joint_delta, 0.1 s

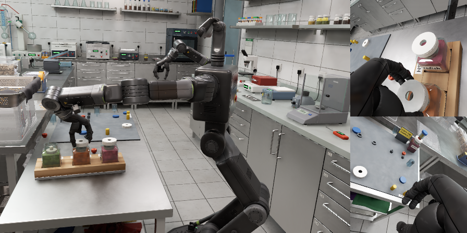R joints 83 80 -52 119 -92 84 -155, 400 -338 303, 0 0 -100, 97 25 0, 30, tips 15 25 125, 24 69 126, 6 69 125, -10 40 66, -21 39 60. L joints 97 58 -110 49 135 -98 -117, 451 471 132, 0 0 -100, 27 96 0, 50, tips 16 -14 124, 25 -80 126, 7 -80 125, -10 -43 56, -22 -42 51. Torso joints 333. Base. Camera -257 1510 585, 28 -92 -26, -95 -30 5

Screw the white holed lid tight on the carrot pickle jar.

R500500500500500500500501t500500500i500500500m500500500r500501499l500500500 L498497500497500497499485t504454483i497524495m499525492r500500500l501501501 B500500500
